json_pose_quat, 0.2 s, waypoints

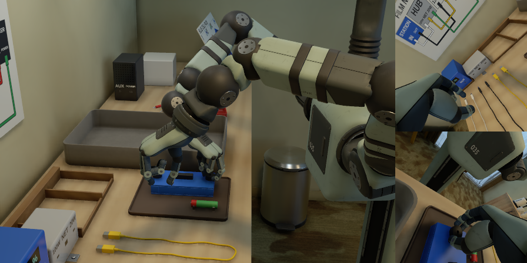R 384 -54 50, 0 0 -100, -82 58 0, 18, tips 13 25 104, 20 55 105, 5 56 105, -8 36 47. L 499 269 221, 0 0 -100, -100 0 0, 11, tips 13 -23 104, 13 -56 105, 5 -37 62, -8 -34 56. Base. Camera 470 987 630, -5 -91 -40, -100 5 1
{"right": {"position": [0.384, -0.054, 0.050], "rotation": [0.003, 0.461, -0.888, 0.000], "gripper": 0.018, "thumb": [0.013, 0.025, 0.104], "index": [0.020, 0.055, 0.105], "middle": [0.005, 0.056, 0.105], "ring": [-0.008, 0.036, 0.047]}, "left": {"position": [0.499, 0.269, 0.221], "rotation": [0.000, 0.707, -0.707, -0.001], "gripper": 0.011, "thumb": [0.013, -0.023, 0.104], "index": [0.013, -0.056, 0.105], "middle": [0.005, -0.037, 0.062], "ring": [-0.008, -0.034, 0.056]}, "base": [0.000, 0.000, 0.000]}

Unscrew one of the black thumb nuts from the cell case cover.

{"right": {"position": [0.386, -0.054, 0.050], "rotation": [0.003, 0.652, -0.758, 0.001], "gripper": 0.003, "thumb": [0.014, 0.036, 0.101], "index": [0.019, 0.050, 0.104], "middle": [0.005, 0.050, 0.103]}, "left": {"rotation": [0.001, 0.707, -0.707, -0.001], "index": [0.012, -0.057, 0.106]}}
